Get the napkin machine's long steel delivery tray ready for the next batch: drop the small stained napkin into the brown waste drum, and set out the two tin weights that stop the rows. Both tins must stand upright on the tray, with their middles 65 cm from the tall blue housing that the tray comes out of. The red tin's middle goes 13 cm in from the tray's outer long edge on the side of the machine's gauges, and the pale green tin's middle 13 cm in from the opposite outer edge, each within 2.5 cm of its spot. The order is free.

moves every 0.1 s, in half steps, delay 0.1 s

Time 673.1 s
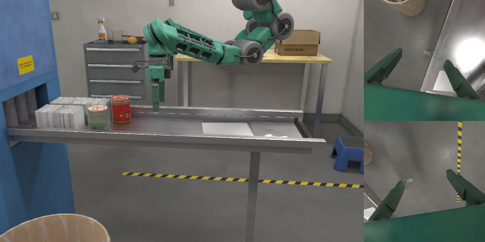C519 R480593733500600500510500600104e565555702 L478586538500600500510500600104e561544578

hold
L490502507
L472504518
L448506535
L425508550
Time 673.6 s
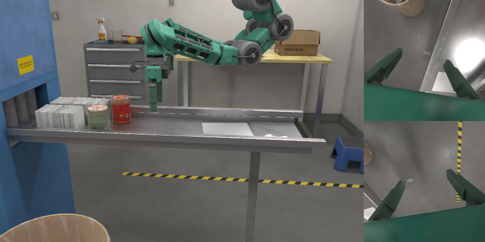C519 R480593733500600500510500600104e565555702 L473587542500600500510500600104e558545577

L411510560
L405510562
L402510565
L402510565
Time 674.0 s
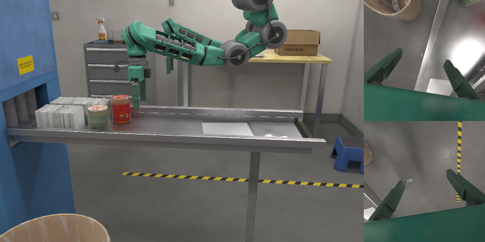C519 R480593733500600500510500600104e565555702 L454589554501600500510500600104e544545575

L402510565
L403510562e421482506
L403510562
L404510564
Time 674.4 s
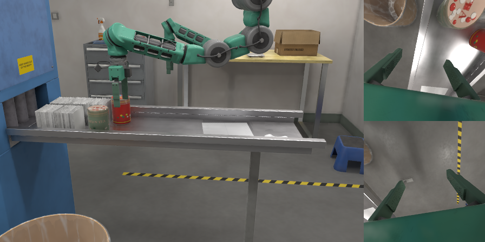C519 R480592733500600500510500599104e565555701 L434591567501600500510500600104e527542576

L404512564
L405510562
L417510552
L437506541
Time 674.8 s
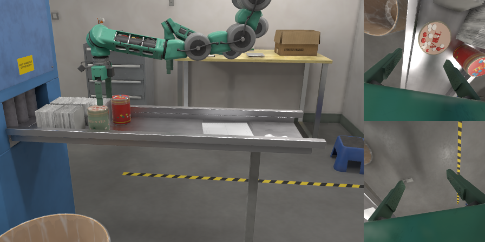C519 R480592733500600500510500599104e565555701 L418593579501600500510500600104e513538579

L463506523
hold
L498502501
hold
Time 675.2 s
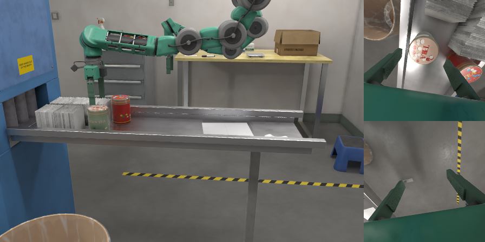C519 R480593733500600500510500600104e565555702 L411594583501600500510500600104e505533581

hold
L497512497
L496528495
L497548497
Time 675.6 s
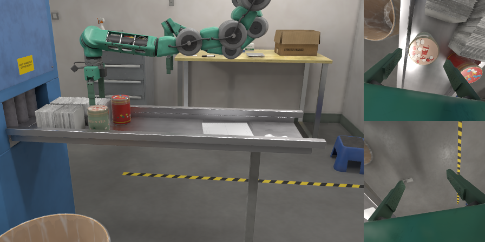C519 R480593733500600500510500599104e565555702 L411596583500600500510500600104e505534581

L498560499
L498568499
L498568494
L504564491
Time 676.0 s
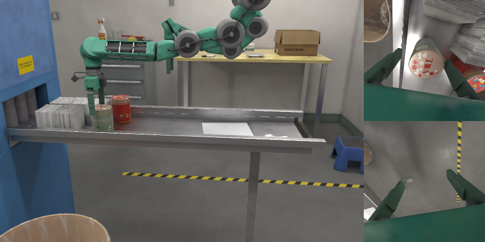C519 R480592733500600500510500599104e565555702 L410608584501600501510498599104e504536581

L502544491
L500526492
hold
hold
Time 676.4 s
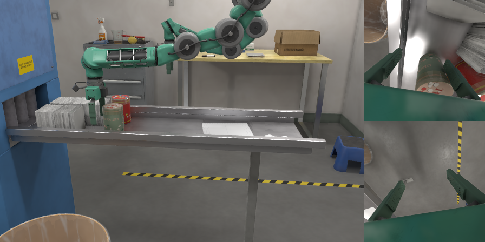C519 R480592733500600500510500600104e565555701 L410614582500600500510500600104e504537581

L500500500
hold
L500490500
L500470500
L500442500
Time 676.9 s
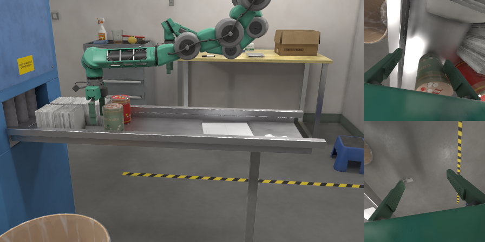C519 R480593733500600500510500599104e565555702 L410613582500600500510500600104e504537581

L502414501
L522414513
L554436531
L573468540
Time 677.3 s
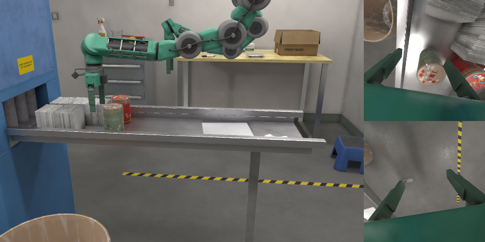C519 R479592733500600500510500599104e565555702 L411599583499600500510500600104e506536581

L564490536
Re500502500 L539498522e535506507
L517500510
hold
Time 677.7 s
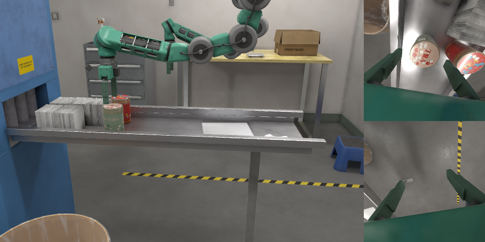C519 R480593733500600500510500599104e565555702 L423595590500600500510500600104e517541583

hold
hold
L502512499
L504528499
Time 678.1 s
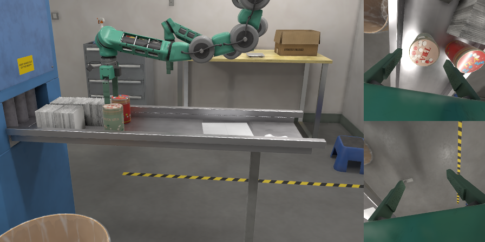C519 R480593733500600500510500599104e565555702 L424595590500600500510500600104e518541583

L504546501
L502558499
L502564499
L502562499
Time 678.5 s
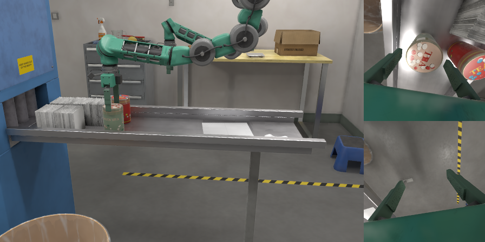C519 R480592733500600500510500599104e565555702 L425607590500600500510500600104e519544583

L500550500
L498538501
L498520501
hold
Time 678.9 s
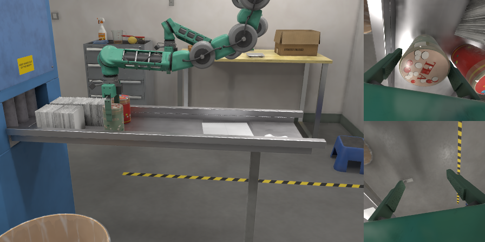C519 R480593733500600500510500599104e565555702 L425614590500600500510500600104e519546583

hold
hold
L500502500500500500466
hold
hold
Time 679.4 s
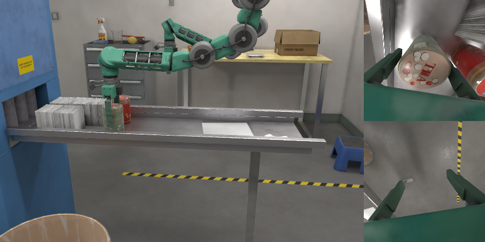C519 R480593733500600500510500599104e565555702 L425615590500600500510500600104e519546583

L500500500
hold
hold
hold
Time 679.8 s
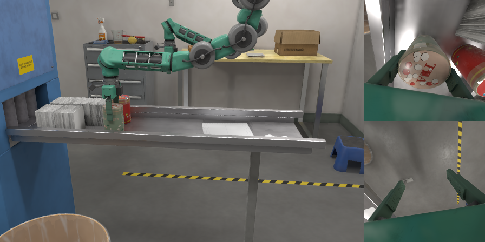C519 R480593733500600500510500599104e565555702 L425615590500600500510500600085e519546583

L500498500
L500490500
L500480500
L498468501
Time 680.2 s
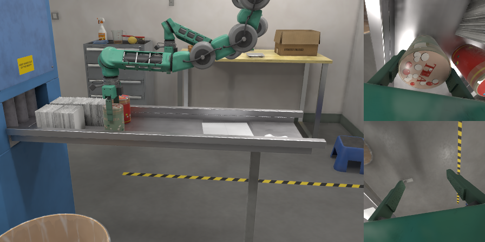C519 R480593733500600500510500599104e565555702 L426615590501600500510500600084e519547583

L494462500
L494472500
L498480499
hold
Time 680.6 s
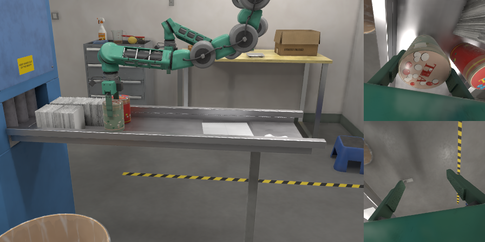C519 R480593733500600500510500599104e565555702 L425610590501600500510500600084e519546583

hold
hold
hold
L496492499
hold
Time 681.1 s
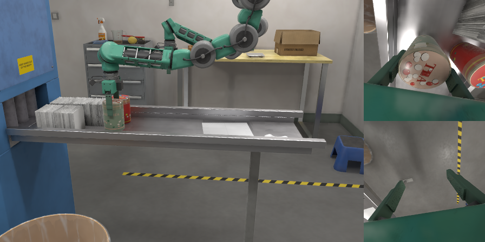C519 R480593733500600500510500599104e565555702 L425610590500600500510500600084e519545583

hold
hold
L516494498
L536492494
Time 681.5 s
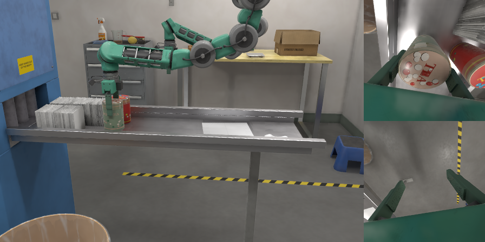C519 R480592733500600500510500599104e565555702 L426609590500600500510500600084e520546583

L568494489
L590494487
L606496485
L612494485
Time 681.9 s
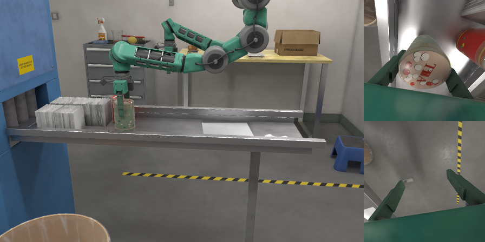C519 R480593733500600500510500599104e565555702 L443609587500600500510500600084e537552582

L614494485
L612494485
L612496485
L610498484
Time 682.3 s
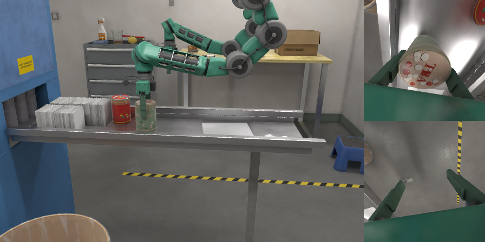C519 R480593733500600500510500599104e565555702 L466609584500600500510500600084e560556580

L596508486
L572518490
L540522495
L516524498500500500519
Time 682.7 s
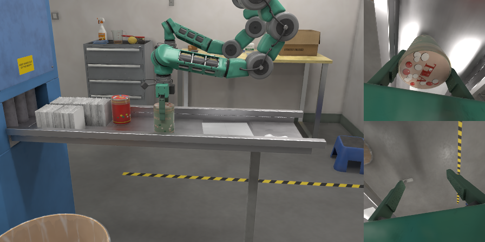C519 R480593733500600500510500599104e565555702 L482613582500600500510500600084e576556580

L502516499
hold
L504502499
hold
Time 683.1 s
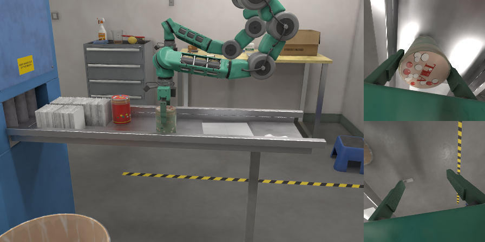C519 R480593733500600500510500600104e565555702 L481615582500600500510500600102e576556580

hold
hold
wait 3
L502502499
hold
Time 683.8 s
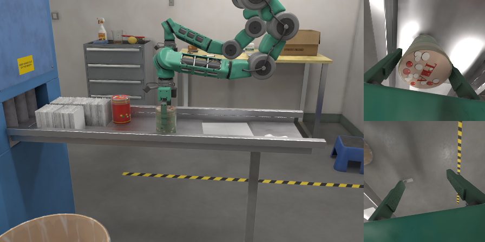C519 R480593733500600500510500599104e565555702 L482615582500600500510500600104e576556580

hold
hold
L501478502
L501452502
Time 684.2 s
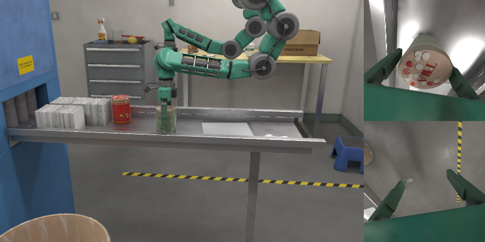C519 R480593733500600500510500599104e565555702 L482615582500600500510500600104e577556580

L500420500
L496400501
L481396514500502500500
L459408532
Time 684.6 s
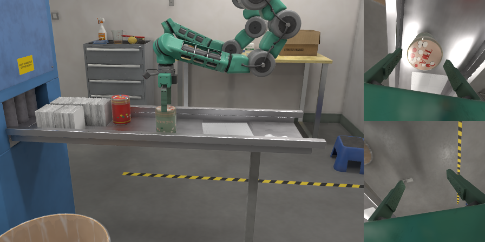C519 R480593733500600500510500599104e565555702 L481596583500600500510500599104e574552580

L435444551
L418478564500504500500
L410504571
L408510571502504499500
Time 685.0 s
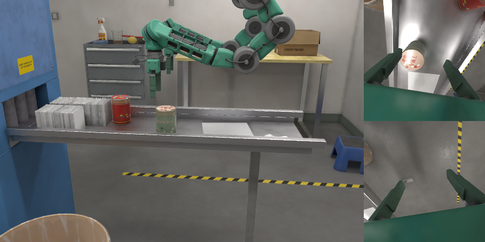C519 R480593733500600500510500600104e565555702 L466589595500600499512501599104e556551581

L408512571
L408512573500504500500
L408512573
L408514571501504502500
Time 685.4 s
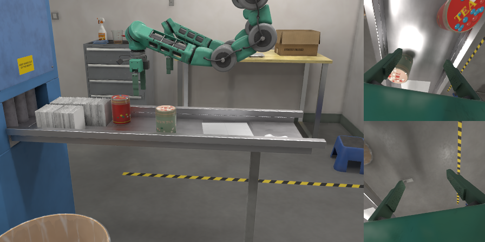C519 R480592733500600500510500600104e565555701 L450591608501600499514501599104e541550586

L406514572
L411512568
L427510558502502501500
L447508540
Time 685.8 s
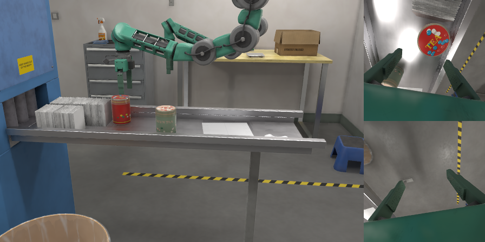C519 R480592733500600500510500599104e565555702 L430593623501600500516500599104e519543595

L472506520501502502500
hold
hold
hold
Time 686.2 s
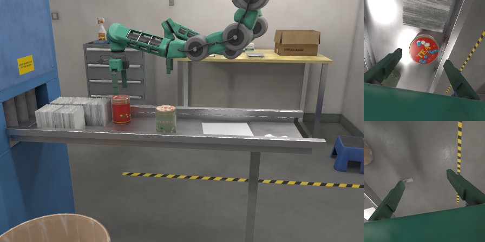C519 R480593733500600500510500599104e565555702 L427594626501600500517500599104e516541596

hold
hold
L498514499
L496528499
L496548499
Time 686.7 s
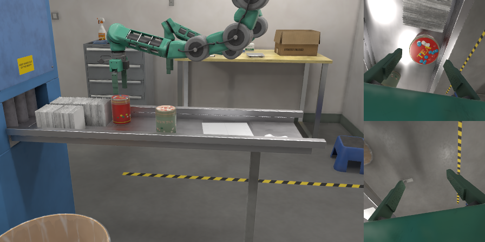C519 R480593733500600500510500599104e565555702 L426596626500600500517500599104e516542596

L496560499
L499568498
L500564500
L500554500
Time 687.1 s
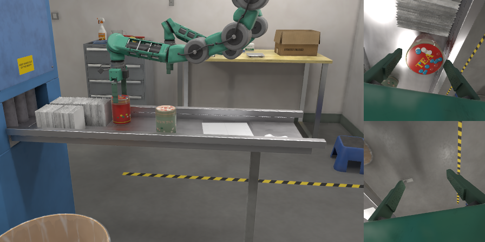C519 R480593733500600500510500599104e565555702 L426606626501600500517500599104e515544596

L501540502
L498518501
L500506500
hold
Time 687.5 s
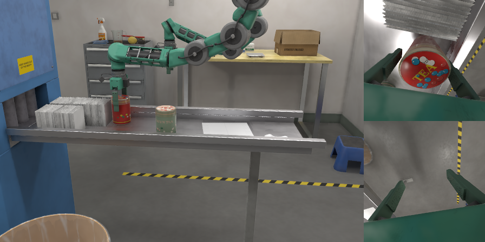C519 R480593733500600500510500599104e565555702 L426615626500600500517500599104e515546596

hold
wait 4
L498498501
hold
hold
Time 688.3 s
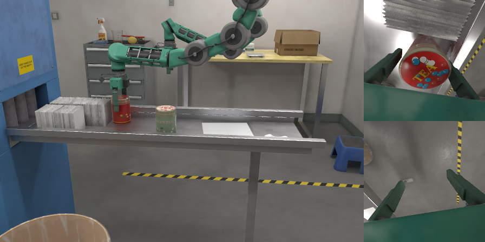C519 R480593733500600500510500599104e565555702 L426615626500600500517500599104e515546596

hold
L502504499500500500466
L500504500
L500504500
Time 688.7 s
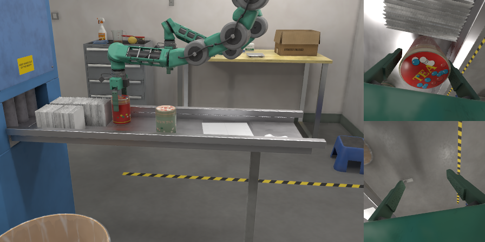C519 R480593733500600500510500599104e565555702 L426615626500600500517500599104e515546596

hold
hold
hold
hold
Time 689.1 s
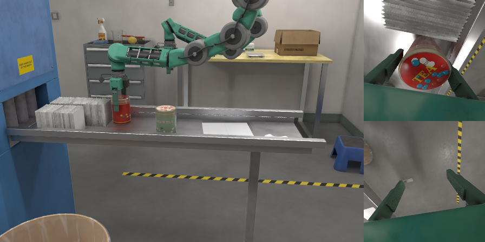C519 R480593733500600500510500599104e565555702 L426615626500600500517500599089e515546596

L500498500
L500490500
L500478500
L498468501
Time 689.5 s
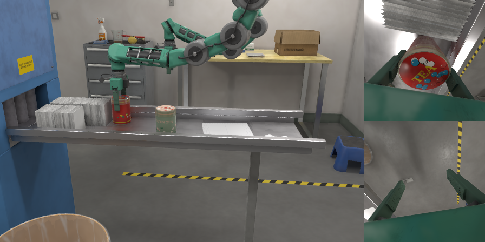C519 R480593733500600500510500599104e565555702 L426615626500600500517500599085e515546596

L492460502
L492470502
L496478501
hold
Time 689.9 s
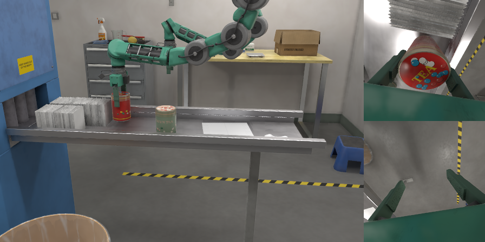C519 R480592733500600500510500599104e565555702 L426611626500600500517500599084e516545596

hold
hold
hold
hold
L496494499
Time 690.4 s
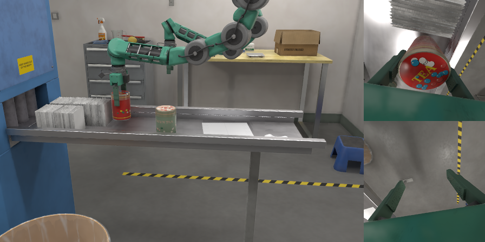C519 R480593733500600500510500599104e565555702 L426610626500600500517500599084e516545596

hold
hold
hold
L516492498
L540492495500502500500
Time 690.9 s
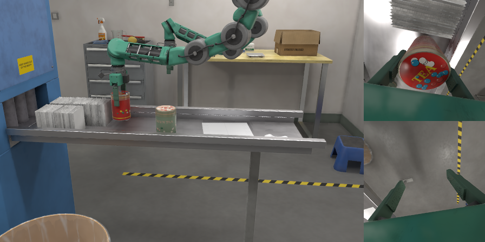C519 R480593733500600500510500599104e565555702 L426610626500600500517500599084e515545596

L572494490500504500500
L596496486500506500500
L610496484500506500500
L615496482500508500500
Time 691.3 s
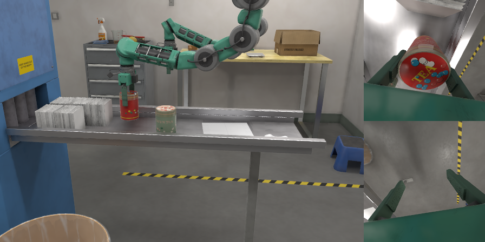C519 R480593733500600500510500599104e565555702 L441610623500600500520500598084e533554591

L618494484499508498500
L616494484501508498500
L614496483500506500500e606510462
L614498483500506500500e605504458
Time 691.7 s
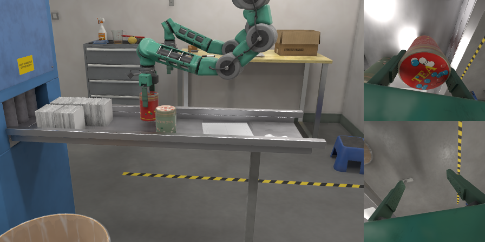C519 R480593733500600500510500599104e565555702 L463609620500600500525500597084e550558586

L600508485499506498500e589502463
L576518489e567502471
L542522495e540502480
L518526497500500500519e520502490
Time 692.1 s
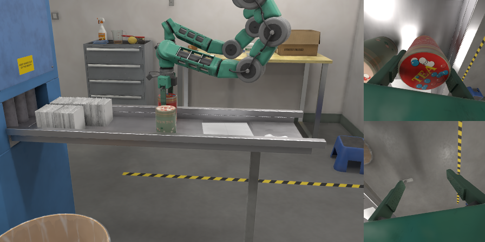C519 R480593733500600500510500599104e565555702 L484612617500600500528500596084e570559578

L504516501e505502496
L502504499e502500499
Le500500500
hold
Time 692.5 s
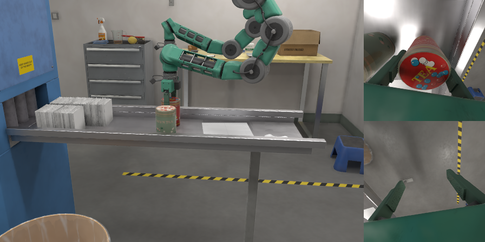C519 R480592733500600500510500599104e565555702 L485615617500600500528500596084e570560577

hold
hold
hold
hold
